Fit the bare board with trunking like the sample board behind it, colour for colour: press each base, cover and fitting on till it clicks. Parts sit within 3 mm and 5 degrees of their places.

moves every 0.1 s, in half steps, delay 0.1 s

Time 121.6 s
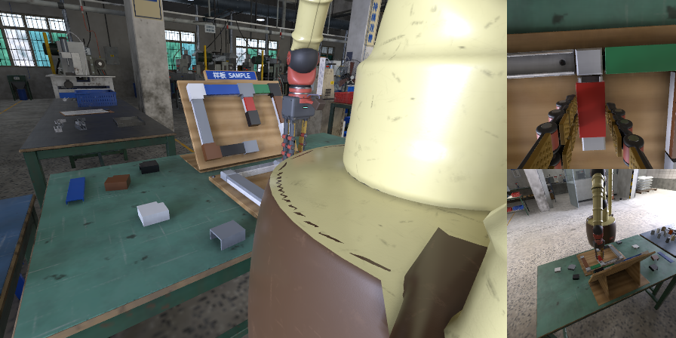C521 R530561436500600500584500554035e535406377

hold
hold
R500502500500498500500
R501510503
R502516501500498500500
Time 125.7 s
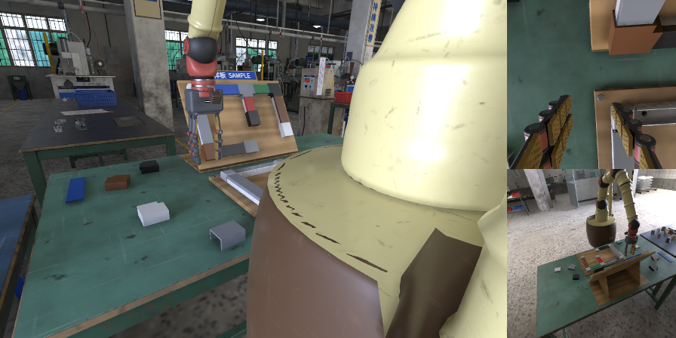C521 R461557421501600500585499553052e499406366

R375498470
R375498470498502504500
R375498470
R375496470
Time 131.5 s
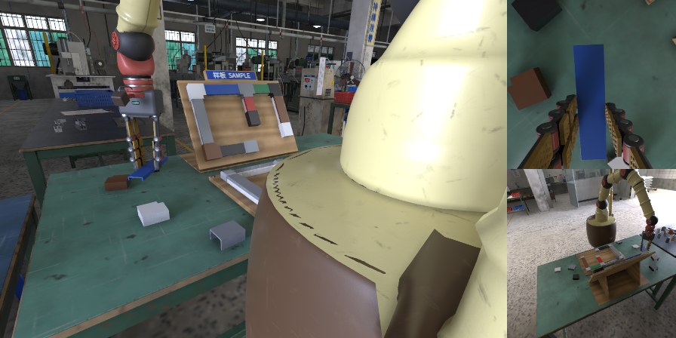C521 R433557405499600500599501489035e485409358

R631496542499546497500
R629498550499546497500
R625500559501546498500
R622502564501546498500
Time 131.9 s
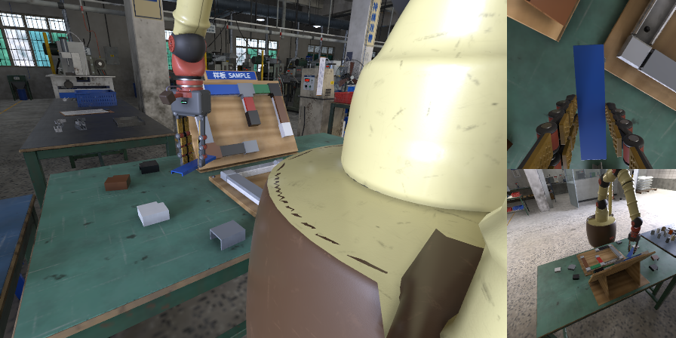C521 R461557414499600500590501456035e500404363

R620508563501546498500
R618514564501546498500
R605516558501542498500
R588514548501534498500
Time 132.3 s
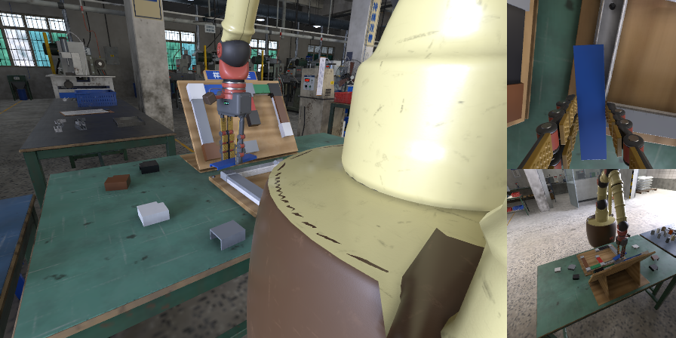C521 R486559427499600500570501428035e512405371

R556508531502522496500
R528504515502512496500
R509500504
hold
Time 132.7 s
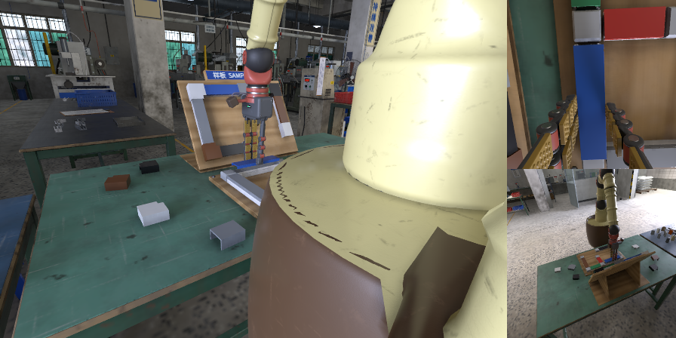C521 R500562434499600500555500417035e519407376

hold
hold
hold
R499496497
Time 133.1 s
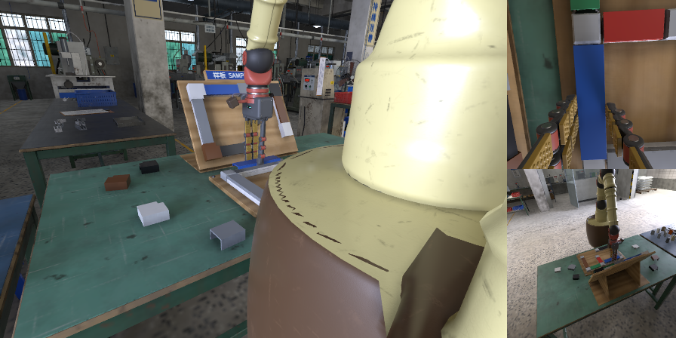C521 R500562435500600500555500416035e519407376

R497496496
hold
hold
hold
R501504498
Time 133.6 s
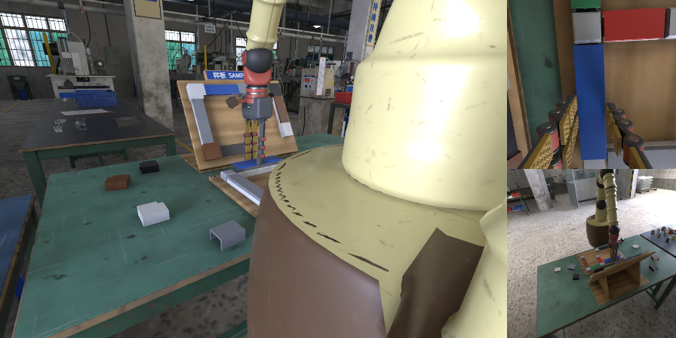C521 R500562435500600500555500416035e518407376

R501510498
R501514498
R500512500
R501514498
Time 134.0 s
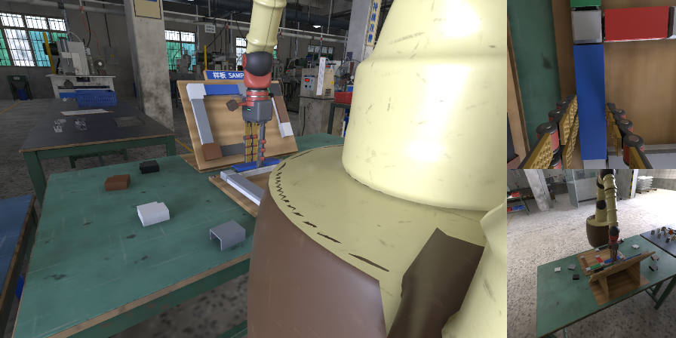C521 R500564435500600500555500416035e518409377

R502514496
R500514496
R500516496
R500520496
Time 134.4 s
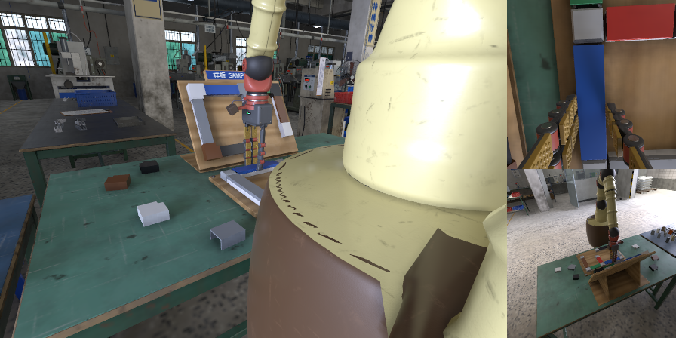C521 R500567435500600500555500417035e518411379

R501522494
hold
hold
R500510496
R502502496500500500517
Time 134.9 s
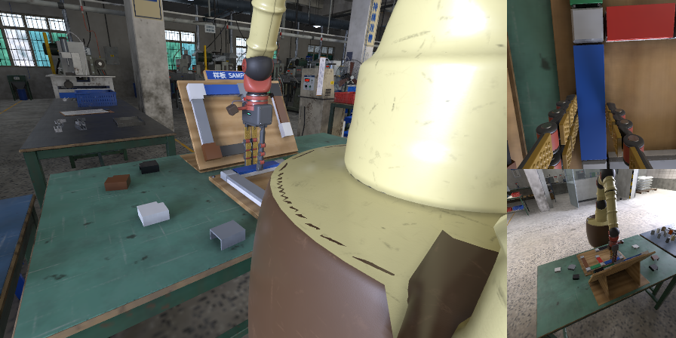C521 R500567435500600500555500417035e517411379

R502500496
hold
hold
hold
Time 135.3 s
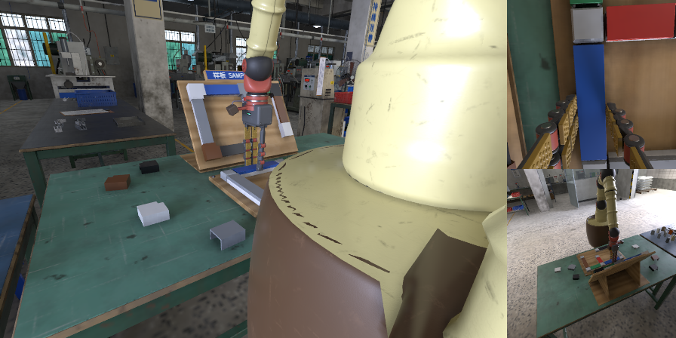C521 R500567435500600500555500417038e518411379

hold
hold
R499496497
hold
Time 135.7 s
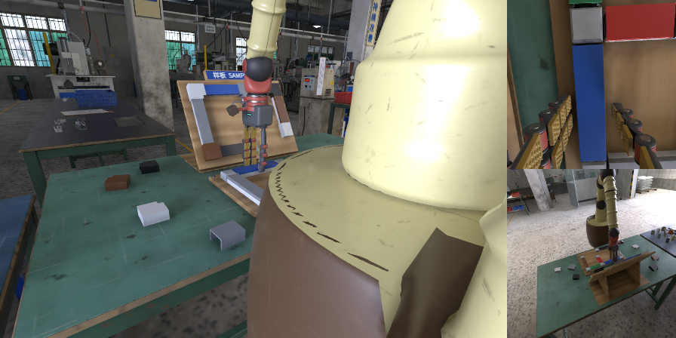C521 R500567435500600500555500417052e518411379

hold
hold
R499484497500500500518
R497470496
R485454489
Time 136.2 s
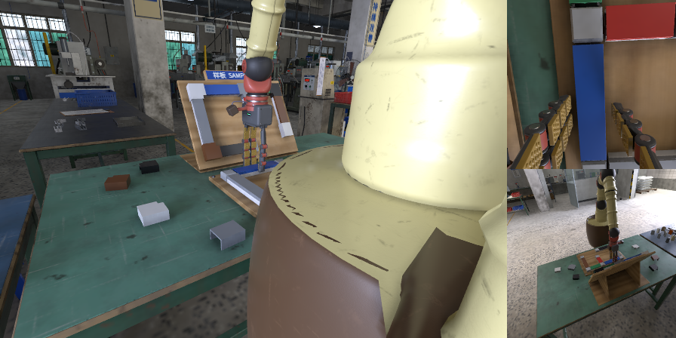C521 R500567435500600500555500417052e518410378

R469448477
R440462463500502500500
R417482452
R401496442
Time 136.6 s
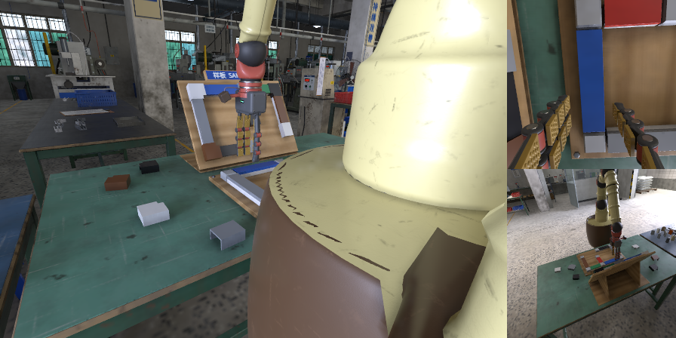C521 R493558431500600501555501416058e515404372

R396498440499502502500
R394498439
R391496444499502502500
R388496456
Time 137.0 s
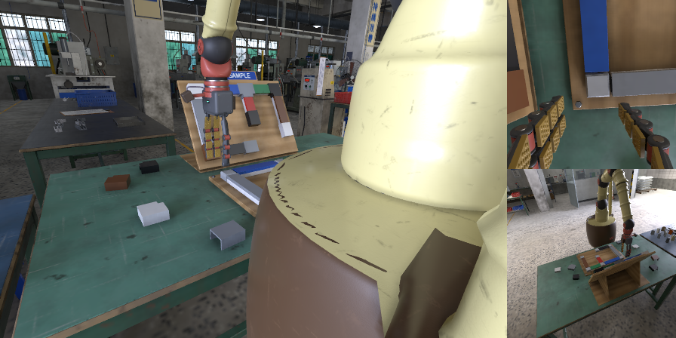C521 R471557419500600501554500416070e504404365

R385498472
R383498500499502502500
R385498523
R398500552
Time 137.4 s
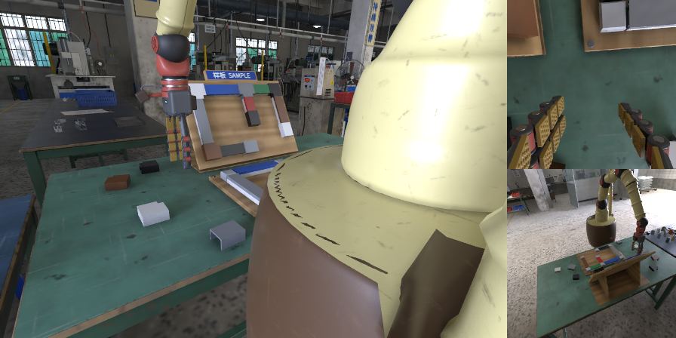C521 R446557414501600501553500415070e491408362

R410502573498502504500
R422506590
R429512595501502503500
R439516588
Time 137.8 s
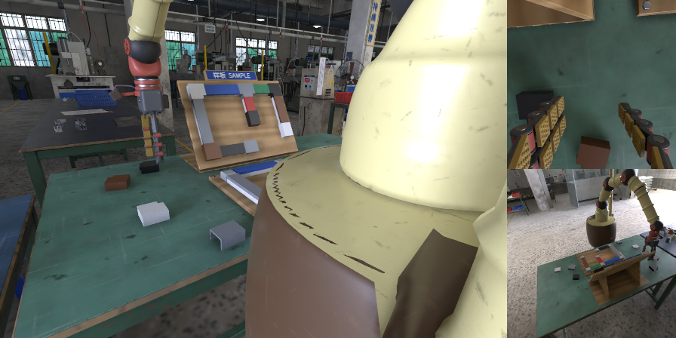C521 R425558428501600499552499414070e480420370

R450516574
R469510547
R485504522
R497496507
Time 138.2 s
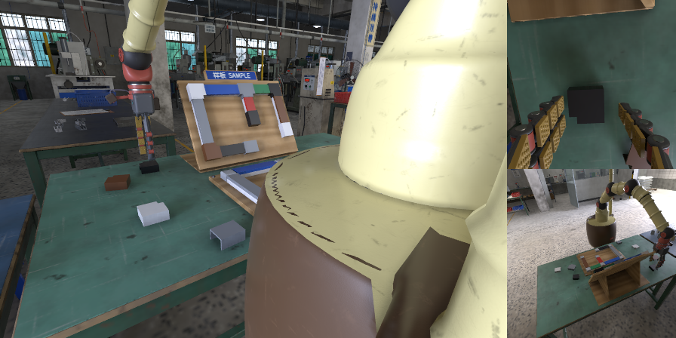C521 R414562443501600499551499414070e474434378

R502496501
hold
hold
hold
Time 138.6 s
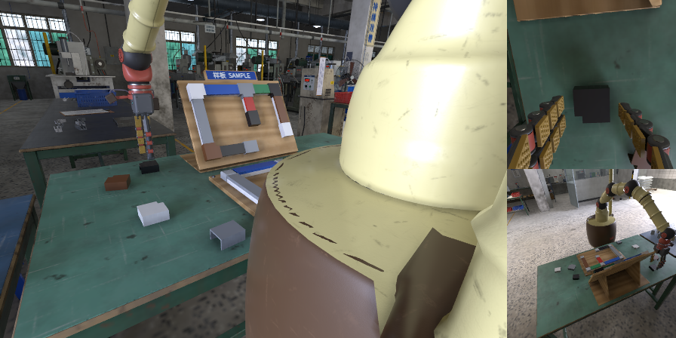C521 R414562444500600500551500414070e474435379

hold
R503504499
R505512498500502500500
R505520498
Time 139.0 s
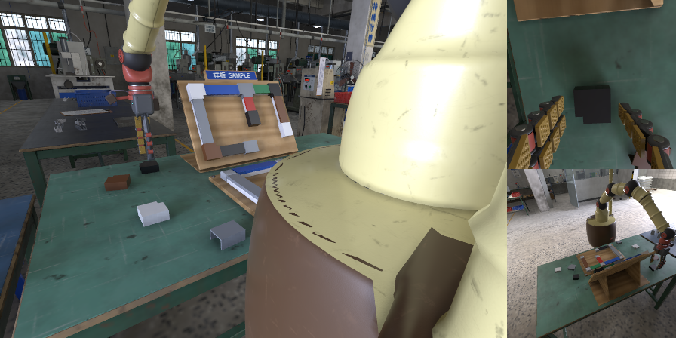C521 R413563444500600500551500414070e474435379

R503522499
R503520499
R503512499
R503502499
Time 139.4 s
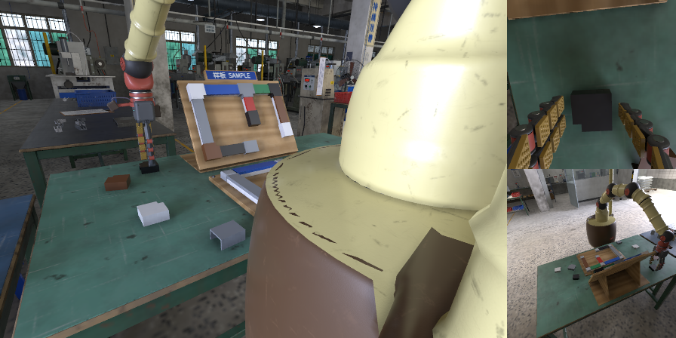C521 R414568444500600500550500414070e473438380

hold
hold
R501496498500500500460
R501496498500500500460
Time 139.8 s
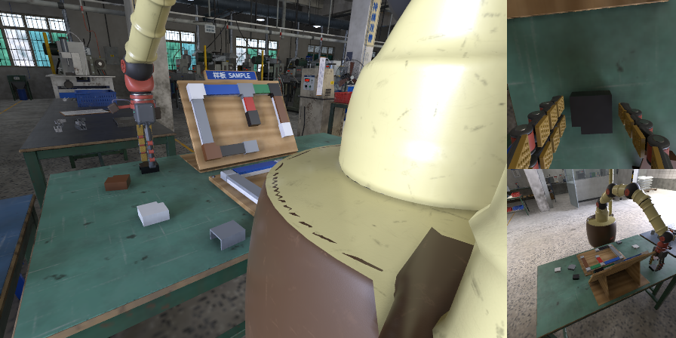C521 R414569444500600500550500414070e473439380

R503496499500500500460
R503496499
R503496499500500500460
R501496498501500503460
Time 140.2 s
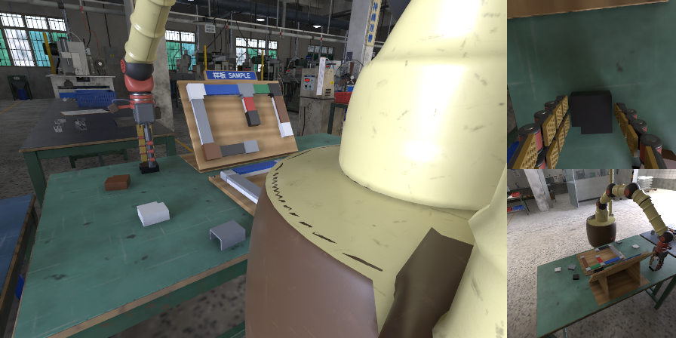C521 R414569444500600500550500414056e473439380

R501496498501500503460
R503498499500500500490
R503498499500500500490
R503498499500500500490
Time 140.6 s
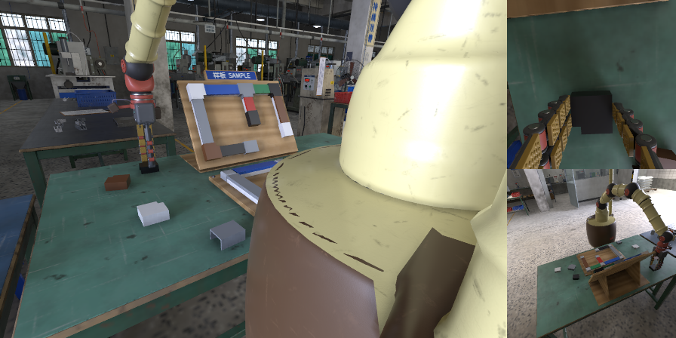C521 R414569444500600500550500414053e473439380

hold
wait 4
R503484499
R504466497
R505436494500498500500
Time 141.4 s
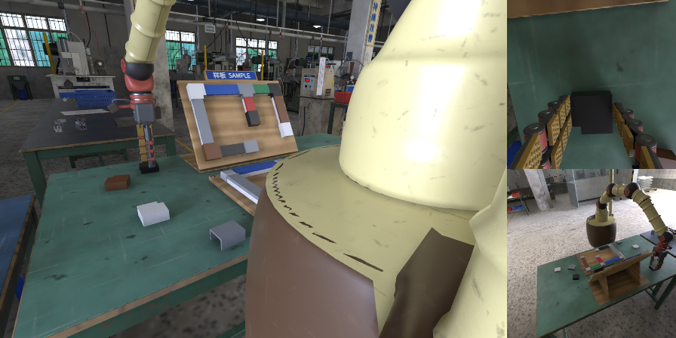C521 R414568444500600500550500414053e473438380

R516420481500494500500
R533430458500484500500
R552458432498476499500
R566482412498468499500
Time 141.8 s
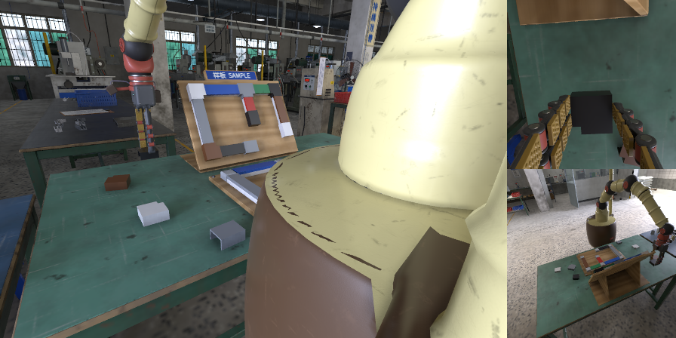C521 R417554440499600501555501417053e478425375

R576492405499464497500
R591498415499464497500
R606498435498464499500
R620498466498464499500
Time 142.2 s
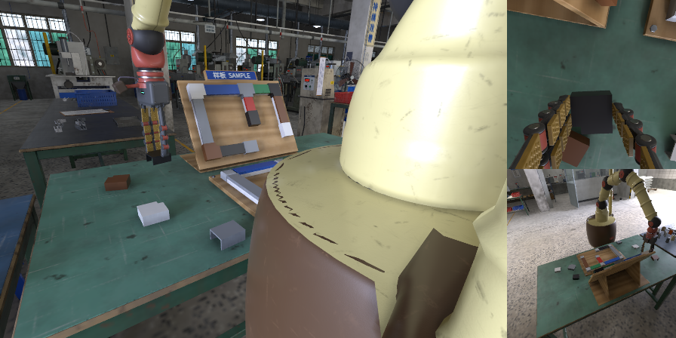C521 R433553421499600501574501433053e486411364

R628498496499462497500
R628498520499462497500
R625498535499464497500
R625498545499464497500
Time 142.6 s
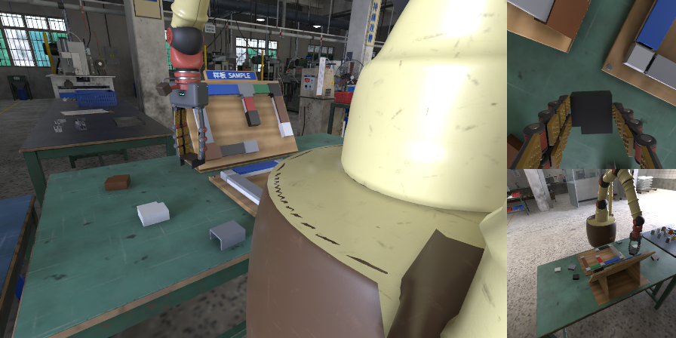C521 R459553418499600500590501456053e500403363

R621498553499462497500
R618496560501462498500
R616498563501464498500
R613498564503464499500
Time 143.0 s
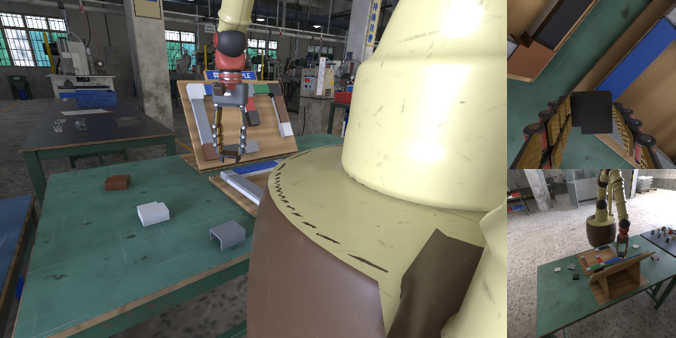C521 R484553428499600499598501482053e513402368

R612496566504464497500
R612496568502464496500
R612498568502464496500
R612498568501462498500
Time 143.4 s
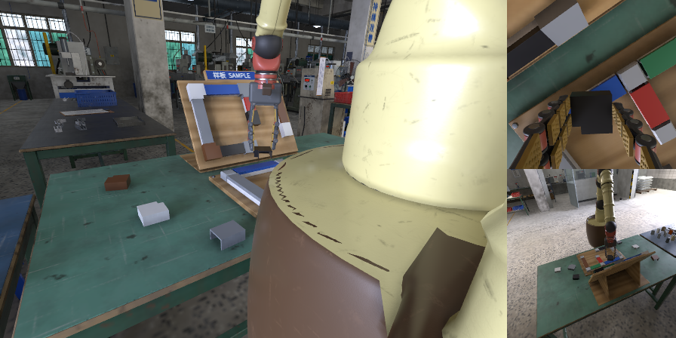C521 R508553442499600499600501509053e524404376

R612498568503462499500
R612502568503464499500
R611506565502464496500
R600510560502468496500
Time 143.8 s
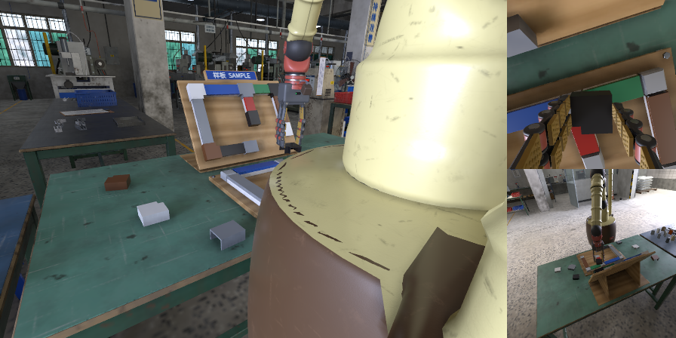C521 R531554456498600499593502536053e536409384

R583512550503474499500
R554514532503482499500
R528512515503490499500
R510512502
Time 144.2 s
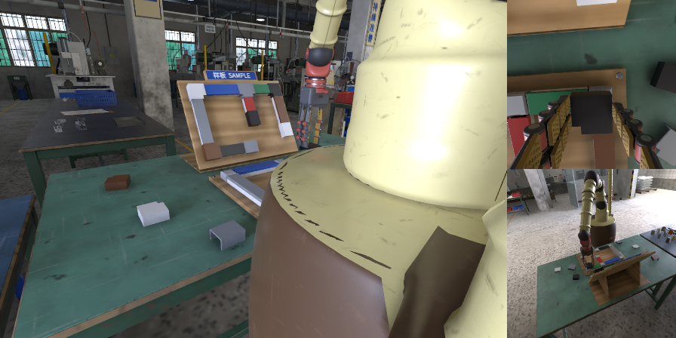C521 R549557467499600499584502554053e545415390

R502506501501500498500
R501504498
hold
hold
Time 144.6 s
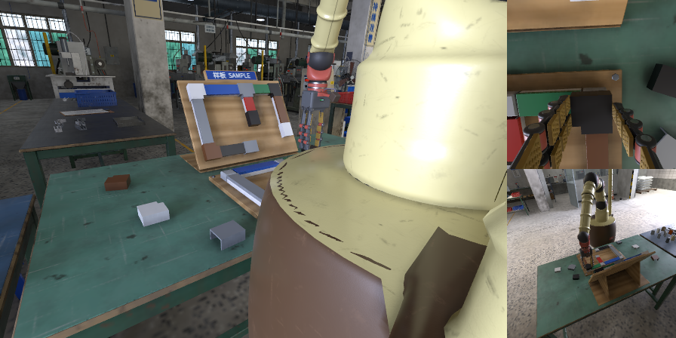C521 R550559468500600500583500555053e545417392

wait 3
R499496497
hold
hold
R497496496500498500500
R496496498
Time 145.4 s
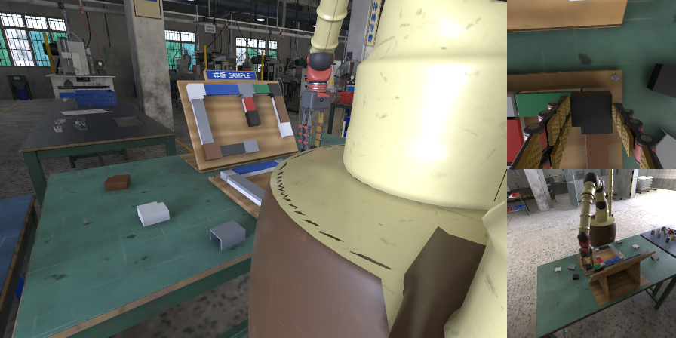C521 R550559468500600500584500555053e545417392

R498500499
R499504497
R500506496
R501504498
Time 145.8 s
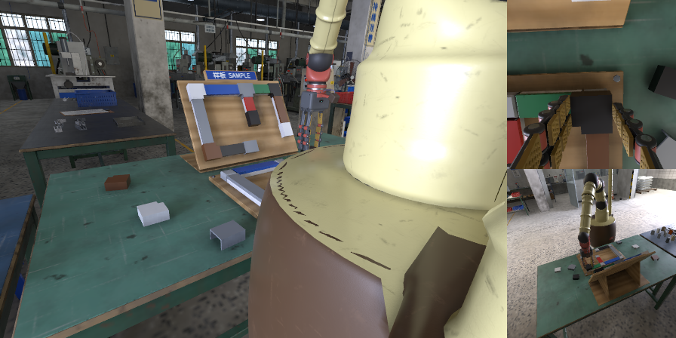C521 R549560468500600499583501556053e545418392

hold
hold
R503500499
R503498499
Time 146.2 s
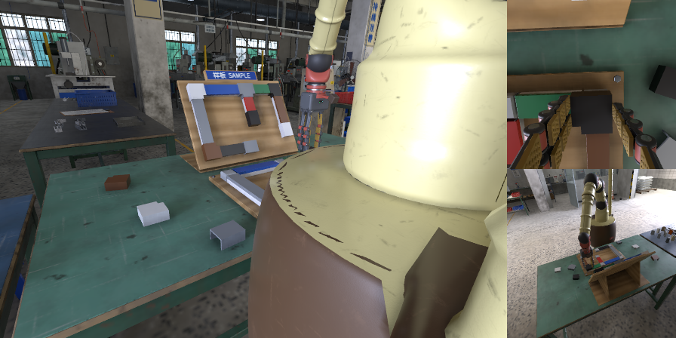C521 R549561468500600499583500556053e545419393

R504500497502500501500
R502500496
hold
hold
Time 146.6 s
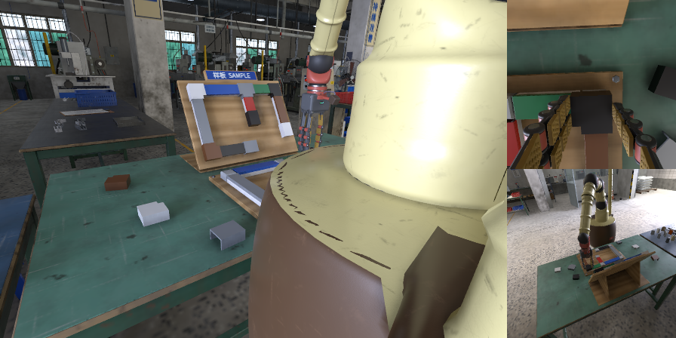C521 R550561468500600500583500556053e545419393

R499506497
R501518498
R502524496
R502520496
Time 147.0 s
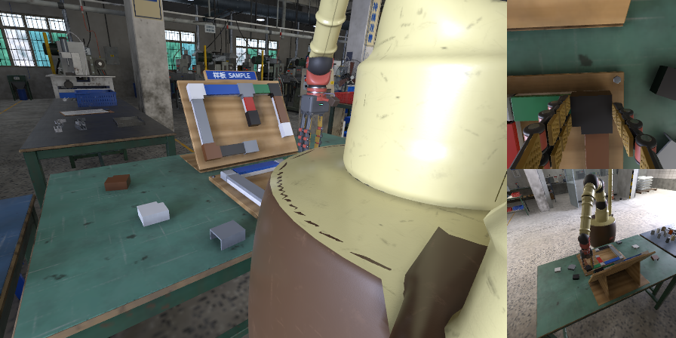C521 R550563468500600500583500556053e545420393

R500516496
R500518496
R500522496
R500524496
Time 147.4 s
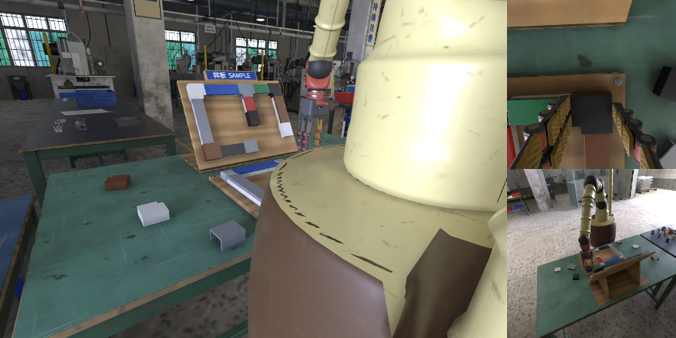C521 R550565468500600500583500556053e545422394

R500524496
hold
hold
R502520496500500500517
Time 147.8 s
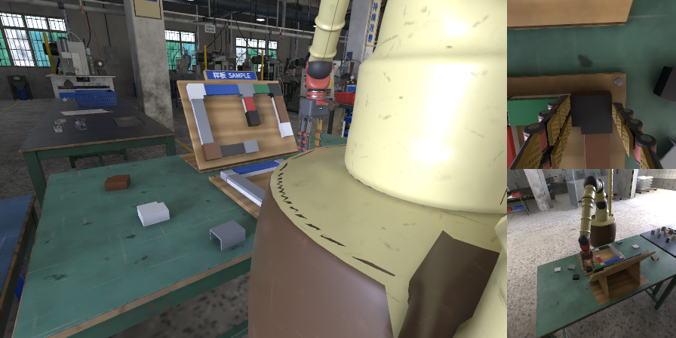C521 R550566468500600500583500556053e545422395

R502518496
R502512496
R502506496
R502500496
R500492496
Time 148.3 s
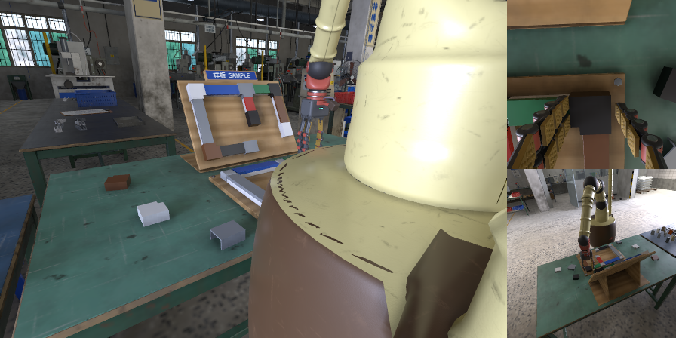C521 R550566468499600499583501556065e546422395

hold
hold
hold
R501494498
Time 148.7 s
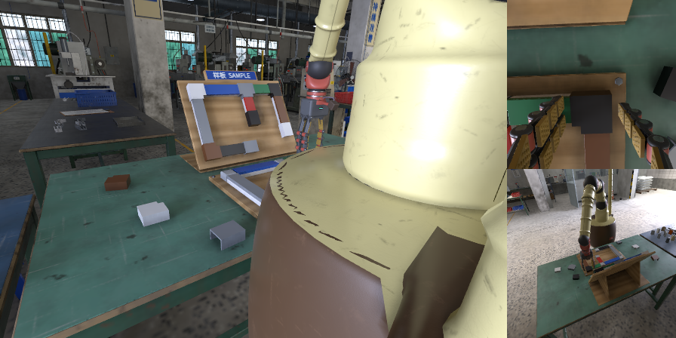C521 R550565468500600500583500556070e545421394

hold
hold
R501486498500500500488
R505476498500502500500
R520462500500514500500
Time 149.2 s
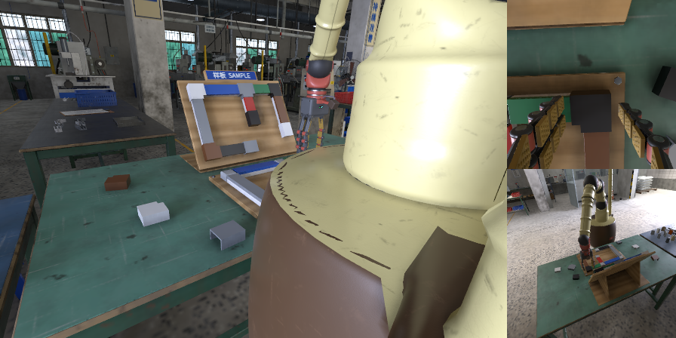C521 R550564468500600500583500555070e545421394

R538458500500526500500
R560468504500542500500
R582484505500556500500
R591496508500562500500
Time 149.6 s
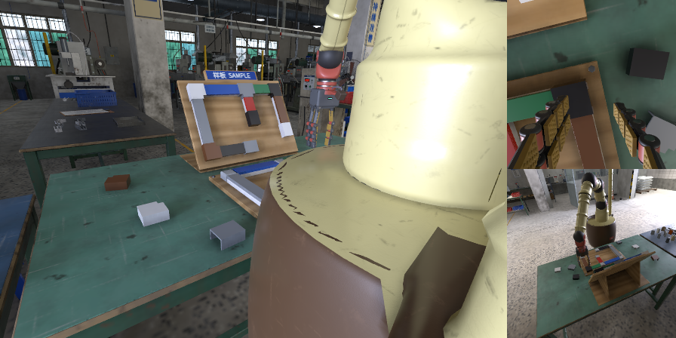C521 R560557469500600500594500534058e549417392

R595496509500564500500
R594498507500566500500
R593496509500566500500
R594496507501566498500
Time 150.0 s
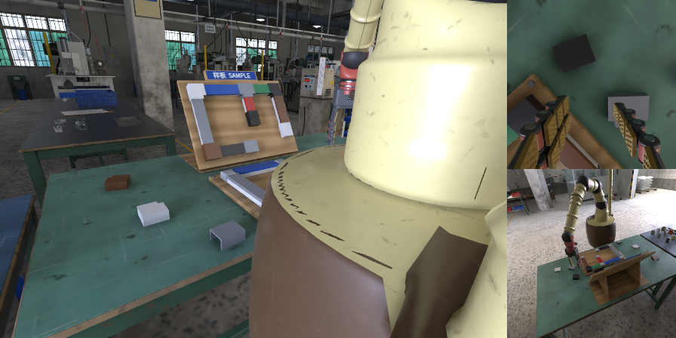C521 R580558472499600500599501486058e560420393

R596496508501566498500
R594500507501566498500
R593502509500564500500
R593506509500564500500
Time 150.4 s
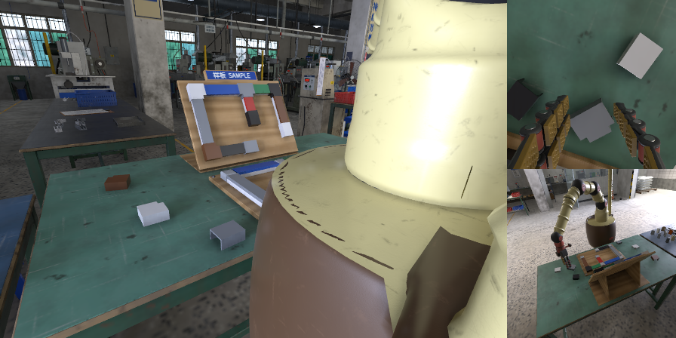C521 R600558474499600500581501441058e570425394

R591512508501564498500
R583516506501558498500
R569514504501548498500
R544508501501532498500
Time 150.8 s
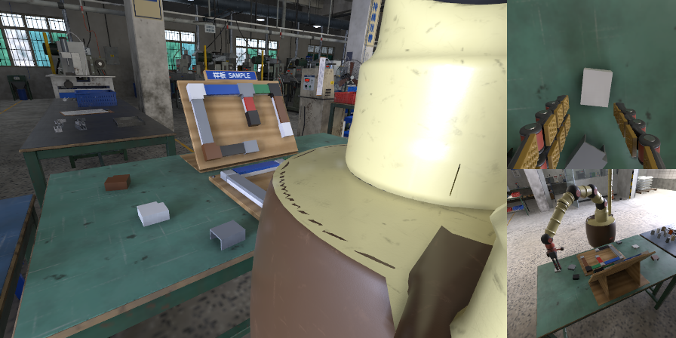C521 R619561476499600500547500412058e581433396

R522502501501516498500
R507498499
hold
hold
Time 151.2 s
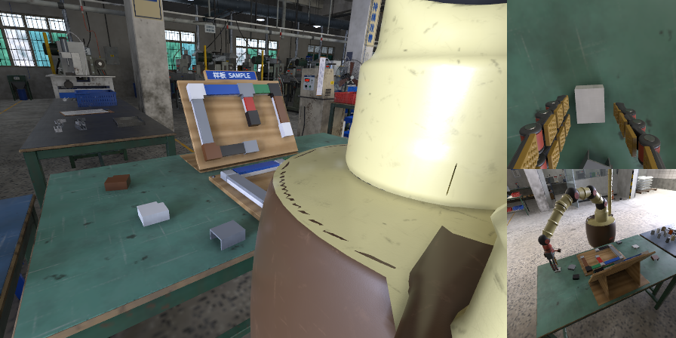C521 R623563476500600500537500407058e584437397

R499508497
R501518498
R500530500
R500530500
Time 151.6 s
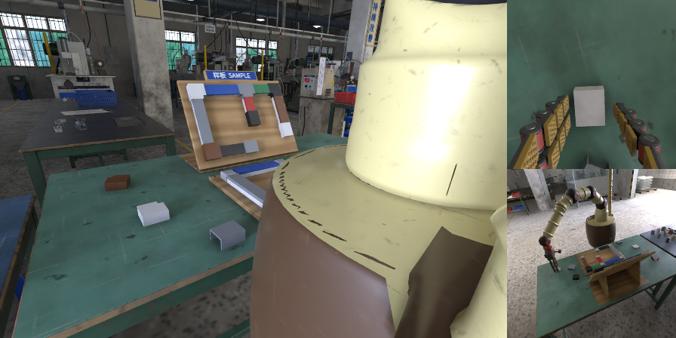C521 R624566477500600500537500407058e584438397

R499526497
R499514497
R499504497
hold
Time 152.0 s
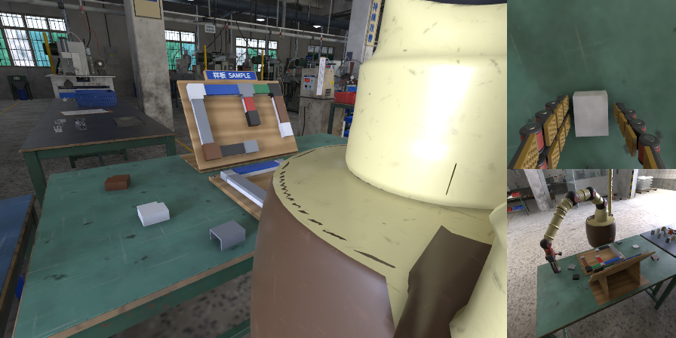C521 R623571477500600500537500407058e585442398

hold
R500498496500500500460
R500498496500500500460
R501496498500500500460
hold
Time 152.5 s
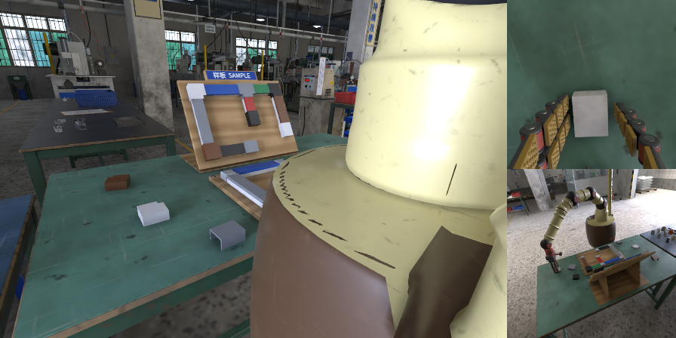C521 R623571477500600500537500407058e585442399

R499496497
R500498496500500500460
R500496496500500500460
R500496496500500500490
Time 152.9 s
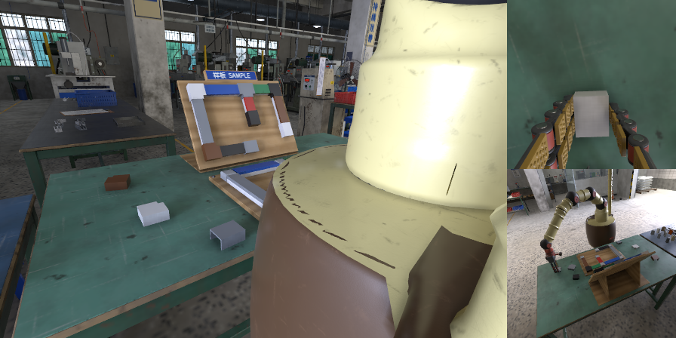C521 R623571477500600500537500407042e585443399

R499496497500500500490
R499496497500500500490
hold
hold
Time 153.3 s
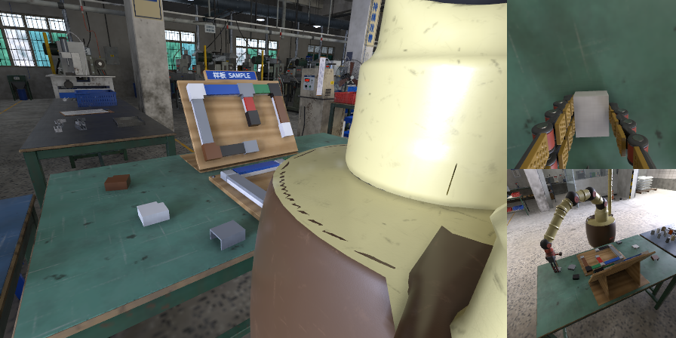C521 R623571477500600499537500407041e585443399

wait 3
R501482498
R499466497
R494436493502504501500
R486420482502512501500
